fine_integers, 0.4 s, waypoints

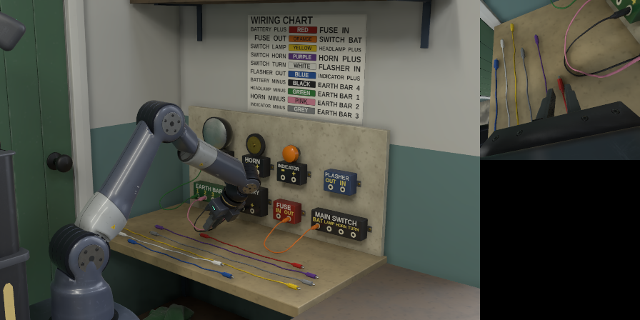R 570 60 826, 2 64 -76, 100 -3 0, 22. Base. Camera -749 -1180 1432, 74 63 -22, 65 -76 0
56967,6008,82636,-18452,-17916,-6765,2158,0,0,0

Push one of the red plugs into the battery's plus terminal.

57038,8042,79572,-18386,-17969,-6727,2158,-2,-1,0
